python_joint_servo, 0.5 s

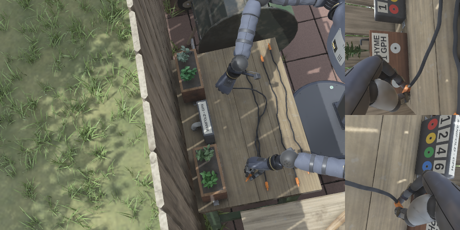R joints 98 15 -111 81 77 -61 10, 613 -50 65, 9 -50 -86, 59 72 -35, 0, tips 13 36 124, 16 56 126, 6 45 63, -10 43 56, -22 42 51. L joints 79 73 -95 101 48 -29 -9, 612 403 65, 50 42 -76, -66 75 -2, 0, tips 13 -36 124, 16 -56 126, 6 -45 63, -11 -43 56, -22 -42 51. Torso joints 680. Base. Camera 764 845 1894, 6 -40 -91, -97 18 -15
right.servo_j([1.716, 0.260, -1.929, 1.411, 1.338, -1.072, 0.183])
right.gripper.move(0.000)
right.move_thumb(0.013, 0.036, 0.124)
right.move_index(0.016, 0.056, 0.126)
right.move_middle(0.006, 0.045, 0.063)
right.move_ring(-0.010, 0.043, 0.056)
right.move_little(-0.022, 0.042, 0.051)
left.servo_j([1.384, 1.280, -1.655, 1.769, 0.838, -0.502, -0.155])
left.gripper.move(0.000)
left.move_thumb(0.013, -0.036, 0.124)
left.move_index(0.016, -0.056, 0.126)
left.move_middle(0.006, -0.045, 0.063)
left.move_ring(-0.011, -0.043, 0.056)
left.move_little(-0.022, -0.042, 0.051)
torso.move(0.680)
base.move(0.000, 0.000, 0.000)

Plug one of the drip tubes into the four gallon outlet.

right.servo_j([1.689, 0.138, -1.904, 1.362, 1.262, -0.909, 0.005])
right.move_thumb(0.019, 0.063, 0.113)
right.move_index(0.021, 0.029, 0.113)
right.move_ring(-0.011, 0.042, 0.056)
left.servo_j([1.445, 1.264, -1.695, 1.559, 1.874, -0.430, -1.366])
left.move_thumb(0.017, -0.051, 0.119)
left.move_index(0.019, -0.040, 0.120)
left.move_ring(-0.010, -0.043, 0.055)
left.move_little(-0.021, -0.041, 0.051)
